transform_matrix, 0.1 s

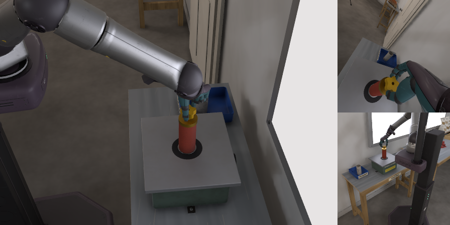R 541 -131 310, 0 0 -100, 43 90 0, 37, tips 16 18 124, 24 70 125, 6 70 125, -10 43 56, -22 42 51. Camera 338 -938 1098, 13 71 -69, 98 -19 -1
matrix: -0.904 0.427 0.001 0.541 0.427 0.904 -0.003 -0.131 -0.002 -0.002 -1.000 0.310; gripper: 0.037; thumb: 0.016 0.018 0.124; index: 0.024 0.070 0.125; middle: 0.006 0.070 0.125; ring: -0.010 0.043 0.056; little: -0.022 0.042 0.051

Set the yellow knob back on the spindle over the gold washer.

matrix: -0.503 0.864 -0.002 0.540 0.864 0.503 -0.002 -0.131 -0.001 -0.003 -1.000 0.309; gripper: 0.022; thumb: 0.017 0.041 0.119; index: 0.022 0.060 0.122; middle: 0.006 0.062 0.122; ring: -0.010 0.042 0.056; little: -0.021 0.042 0.051
